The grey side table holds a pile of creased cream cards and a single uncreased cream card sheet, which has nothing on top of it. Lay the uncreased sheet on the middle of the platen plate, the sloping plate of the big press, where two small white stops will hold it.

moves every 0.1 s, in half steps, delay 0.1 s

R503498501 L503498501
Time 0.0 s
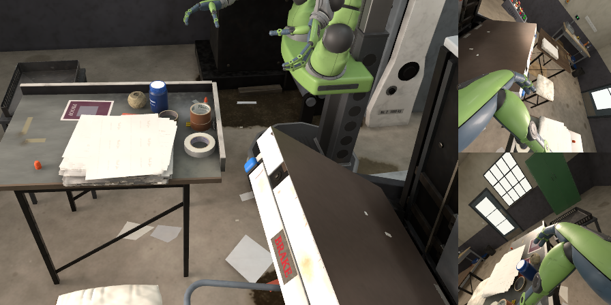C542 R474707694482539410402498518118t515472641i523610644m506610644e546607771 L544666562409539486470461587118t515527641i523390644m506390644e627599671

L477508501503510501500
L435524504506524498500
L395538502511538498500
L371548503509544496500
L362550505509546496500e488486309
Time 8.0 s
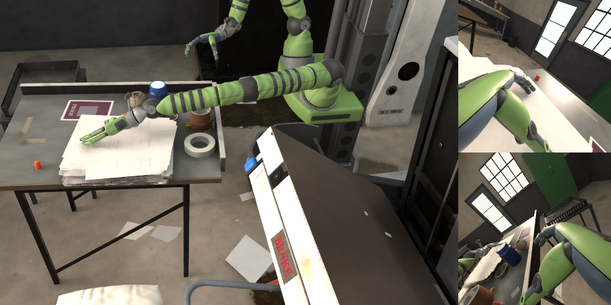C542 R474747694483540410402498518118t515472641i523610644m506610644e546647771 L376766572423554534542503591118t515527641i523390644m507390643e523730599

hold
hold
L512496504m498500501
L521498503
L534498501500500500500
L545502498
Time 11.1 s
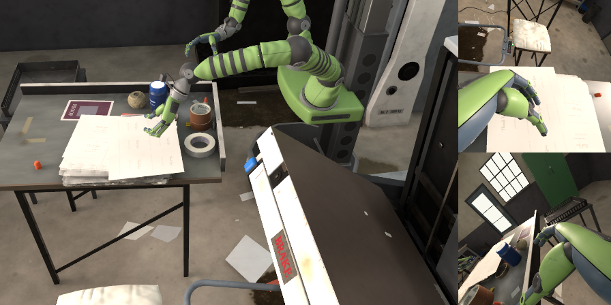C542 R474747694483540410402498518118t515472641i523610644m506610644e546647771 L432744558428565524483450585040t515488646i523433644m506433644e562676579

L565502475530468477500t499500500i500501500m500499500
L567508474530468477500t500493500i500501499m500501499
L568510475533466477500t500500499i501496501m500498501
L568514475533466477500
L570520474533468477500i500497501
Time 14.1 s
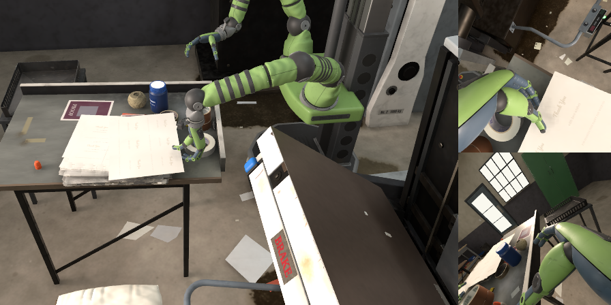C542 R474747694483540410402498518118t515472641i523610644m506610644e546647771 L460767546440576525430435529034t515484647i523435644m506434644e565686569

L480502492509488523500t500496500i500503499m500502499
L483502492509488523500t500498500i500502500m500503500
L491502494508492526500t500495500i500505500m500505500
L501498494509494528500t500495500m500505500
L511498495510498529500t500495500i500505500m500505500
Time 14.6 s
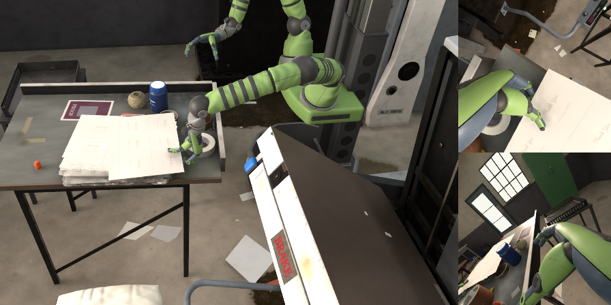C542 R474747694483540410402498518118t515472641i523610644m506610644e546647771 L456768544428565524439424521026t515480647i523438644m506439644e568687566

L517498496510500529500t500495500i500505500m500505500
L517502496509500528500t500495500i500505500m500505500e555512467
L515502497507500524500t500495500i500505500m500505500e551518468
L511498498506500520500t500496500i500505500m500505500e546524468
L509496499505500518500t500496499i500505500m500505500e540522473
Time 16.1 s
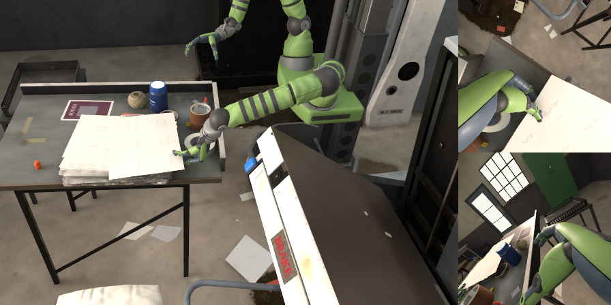C542 R474747694483540410402498518118t515472641i523610644m506610644e546647771 L458767543413541528461409512000t515464646i523452643m506452644e585692556

L504388499500496500500
L511362498503488501500
L518356495504480499500e528438527
L526354492507470500500e535436530
L532360490509464499500
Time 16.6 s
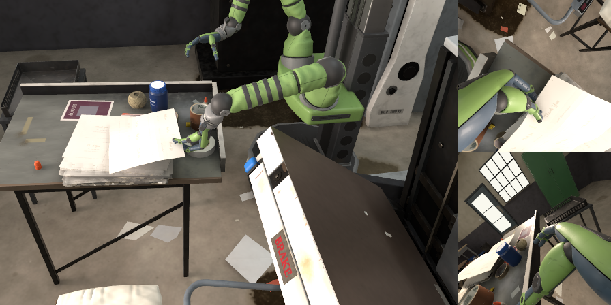C542 R474747694483540410402498518118t515472641i523610644m506610644e546647771 L459748542412541524460409510000t515465646i524453644m506452644e588683560

L535364488510456500500e539432539
L537372487508454502500e537436540
L538380484507450503500e535436544
L540390480507450503500
L541396479507450503500
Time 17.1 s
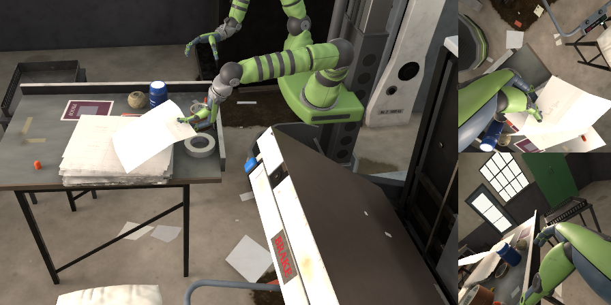C542 R474747694483540410402498518118t515472641i523610644m506610644e546647771 L465723538408540501460409493000t515465646i524453644m506452644e595670567

L546402476507450503500
L548408472505450504500
L544426475505458504500
L528452484
hold
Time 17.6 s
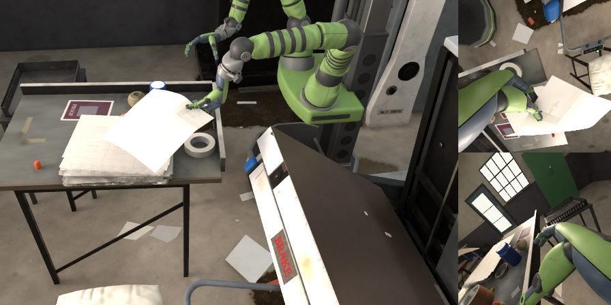C542 R474747694483540410402498518118t515472641i523610644m506610644e546647771 L474704531412539472467409477000t515465646i524453644m506452644e601658578

hold
hold
L502496503498500501500
Lt503484498m500508496
hold
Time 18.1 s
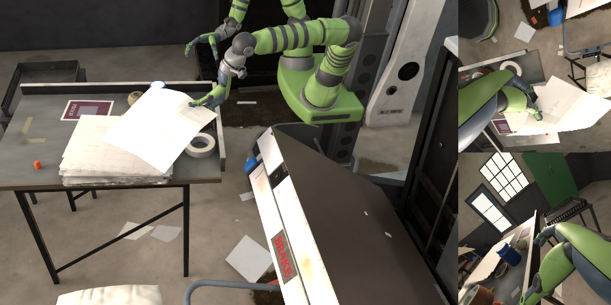C542 R474747694483540410402498518118t515472641i523610644m506610644e546647771 L475702530414539468469409474000t515465646i524453644m506452644e601657579

L504494502500496500500
L505476504499484503500
L509456506499470506500
L515438507499458506500
L519434504499452506500
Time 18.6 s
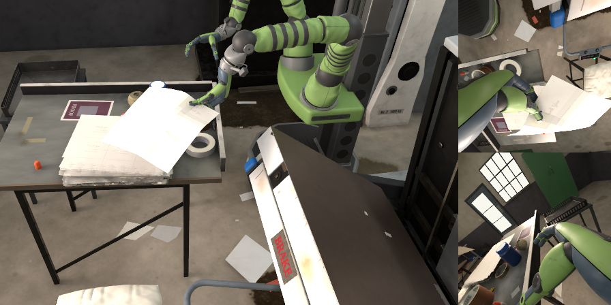C542 R474747694483540410402498518118t515472641i523610644m506610644e546647771 L476699530415538462471408473000t515465646i524453644m506452644e601655581

L524436500499448506500
L528440495497448507500
L532444490497448507500
L535448488496448505500
L539454483498448504500
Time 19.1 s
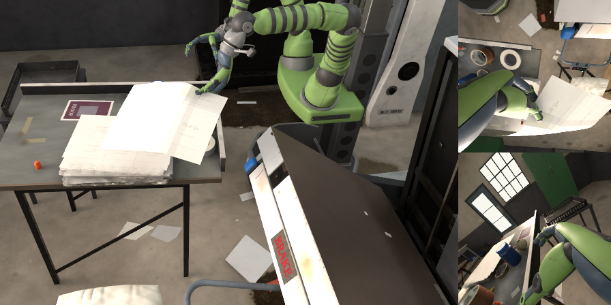C542 R474747694483540410402498518118t515472641i523610644m506610644e546647771 L481687528431534436485407466000t515465646i524453644m506452644e601650589

L542458481498448504500
L547462477497450507500
L551464475497448507500
L551468472498450508500
L553472471498448508500
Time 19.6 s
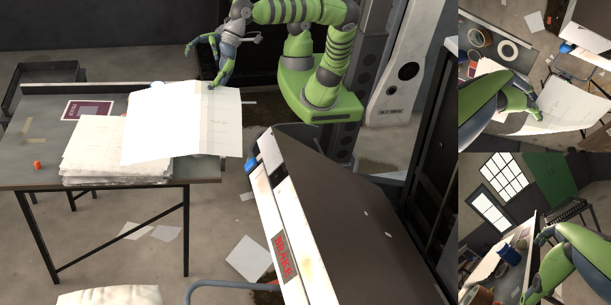C542 R474747694483540410402498518118t515472641i523610644m506610644e546647771 L490679522456531416500406465000t515465646i524453644m506452644e600648592

L555478467498450508500
L557480466498448508500
L557484463500450510500
L557486463501450512500
L558490460501450512500
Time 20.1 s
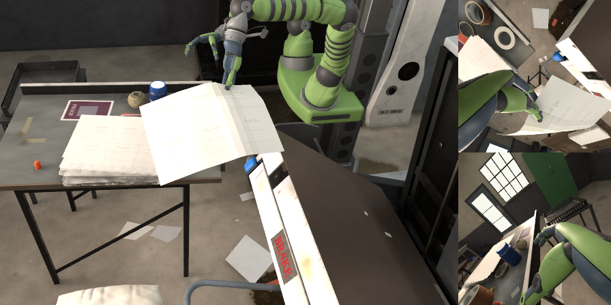C542 R474747694483540410402498518118t515472641i523610644m506610644e546647771 L503675515486529405517407468000t515465646i524453644m506452644e598648592

L559492459499450513500
L562496455500450514500
L565500450500452517500
L574504442501452519500
L583508433501452519500
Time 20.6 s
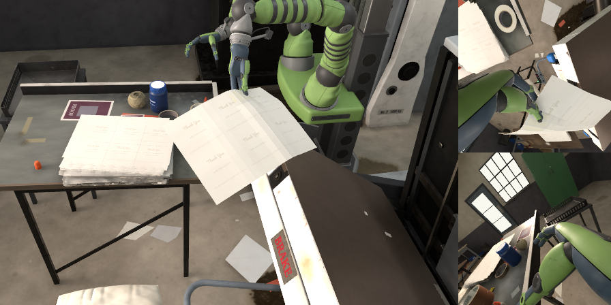C542 R474747694483540410402498518118t515472641i523610644m506610644e546647771 L516674507515530406535409477000t515465646i524453643m506452644e597650591

L593512424501452519500t504483499
L599516418502454521500
L604518412502456521500
L608520409502458521500
L609524408505460521500
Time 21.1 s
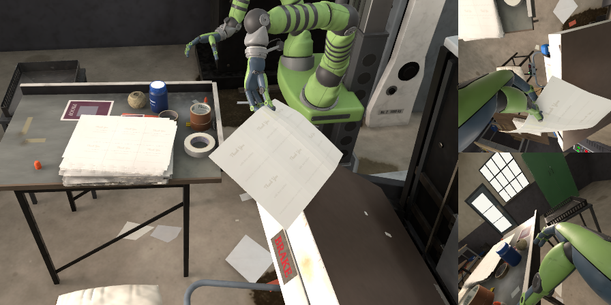C542 R474747694483540410402498518118t515472641i523610644m506610644e546647771 L532677494538534414551415488000t516464646i524453644m506452644e599651588

L610526410505460521500
L613528413505462521500
L612532416504464524500e523524463
L614538419506468523500
L615544424507470524500
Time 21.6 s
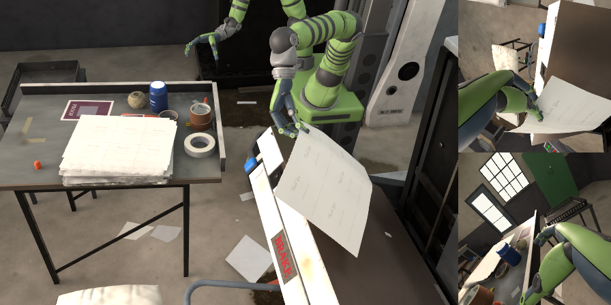C542 R474747694483540410402498518118t515472641i523610644m506610644e546647771 L556684475555544429565424503000t516464647i524453644m506452644e602655582

L613554428509474523500
L612562433509478523500
L608570438509482523500
L607578441507484522500
L602584444507486522500
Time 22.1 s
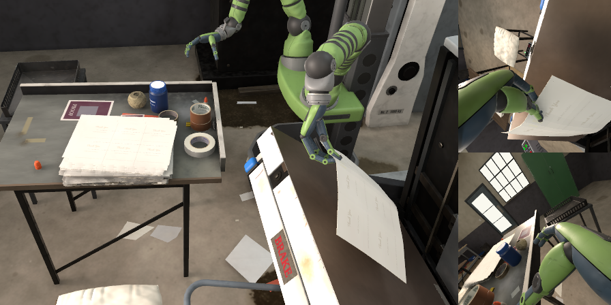C542 R474747694483540410402498518118t515472641i523610644m506610644e546647771 L578695462558557443575435511000t516464647i524453644m506452644e608660575

L600588448507486522500
L598594452507486522500e554540458
L592590457509486520500e563550457
L569568470e551542465
L540536485503494508500
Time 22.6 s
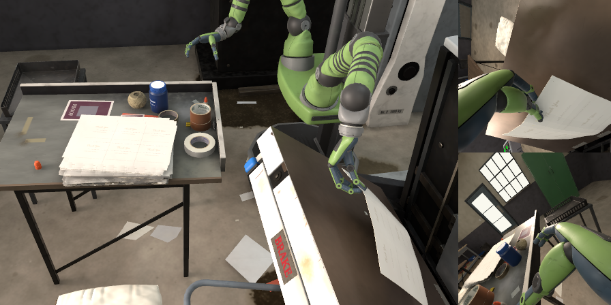C542 R474747694483540410402498518118t515472641i523610644m506610644e546647771 L597714452554569452582445515000t516464647i524453644m506452644e618666569

Lt502484497i497510496m499508495
hold
hold
hold
L493518500501502504500
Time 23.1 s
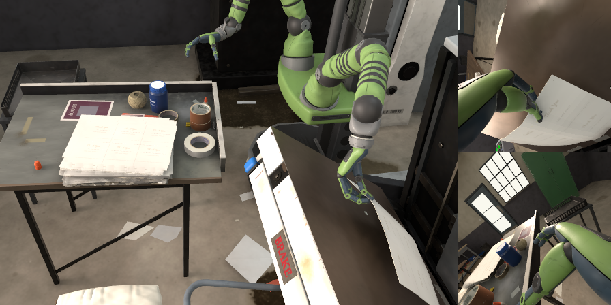C542 R474747694483540410402498518118t515472641i523610644m506610644e546647771 L602719450553571454584448517000t515465646i523453644m506453644e621669566

L484540501501504509500e518514490
L476560500502504511500e523520487
L473564499502504511500e528526484
L474558501501506512500e525522483
L478548500501506512500e523522487
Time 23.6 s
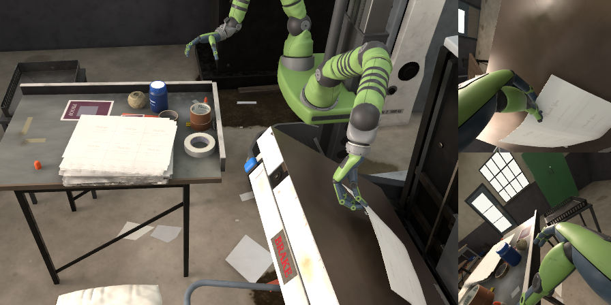C542 R474747694483540410402498518118t515472641i523610644m506610644e546647771 L599727449549574454586452515000t515465646i523453644m506453644e624672565

L483538500501506512500e516518489
L487528499e510516490
Le507510493
L497508502499502503500
hold
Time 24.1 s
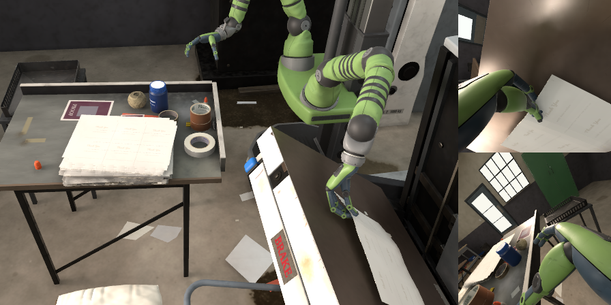C542 R474747694483540410402498518118t515472641i523610644m506610644e546647771 L595735449543577453590457511000t515465646i523453644m506453644e627675563

hold
L501496502
hold
L503496501501500502500t501492500i499505498m500504498
L504496499501502504500t499500500i500501500m500501500
L506496498502506506500t500501500i500499500m500499500
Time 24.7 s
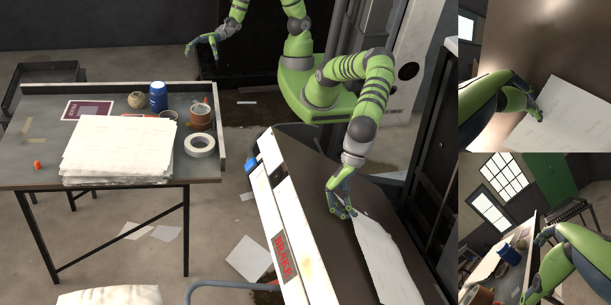C542 R474747694483540410402498518118t515472641i523610644m506610644e546647771 L594736449542578453590458511000t515465646i523453644m506453644e628675562

L509496499501506509500t500501500i500498500m500498500e525514495
L508496502501506509500t501502500i500498499m500498499e527516494
L508496502t500503500i500497499m500498499
L504492502501502504500t500506501i500495500m500495500
L496484501501502504500t500511501i500491501m500489500
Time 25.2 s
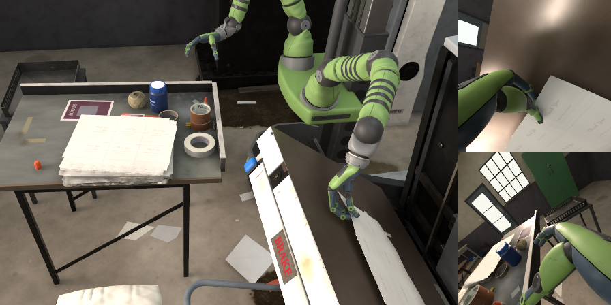C542 R474747694483540410402498518118t515472641i523610644m506610644e546647771 L595736448537580453592462508003t516468646i523450644m506449644e632678562

L486476500t500505500i500496500m500495500
L473466496t500507500i500494500m500494500
L462448494
L454424493t500508500i500492500m500493500
L458400495t500504500i500496500m500497500
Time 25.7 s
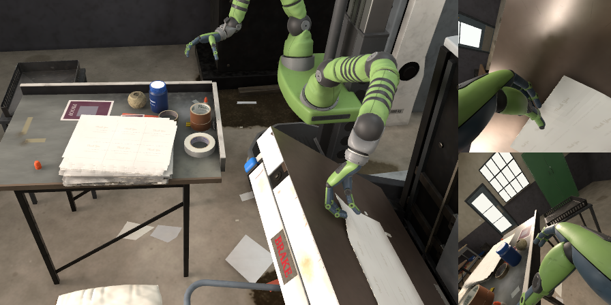C542 R474747694482540410402498518118t515472641i523610644m506610644e546647771 L592731447535581453593464507025t515479647i523440644m506439644e630679560

L470382499498496497500t500505500i500495500m500496500
L484386501498496494500t500504500i500496500m500496500
L491404504498498489500t500504500i500496500m500496500
L492426506499500488500
L493442507498502487500
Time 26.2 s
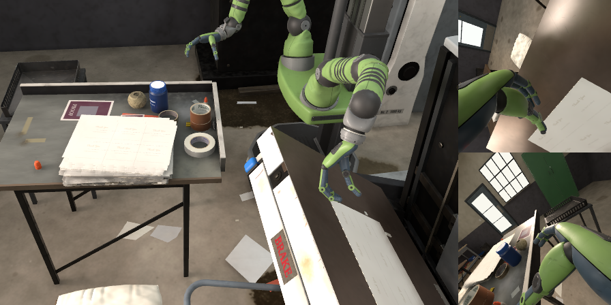C542 R474747694482540410402498518118t515472641i523610644m506610644e546647771 L586711446537580453592462508040t515486647i523432644m506432644e617680558

L493446507498502487500
L491456511500502486500t500501500i500499500m500499500e403538489
L492468513500502490500e419532492
hold
L500494507
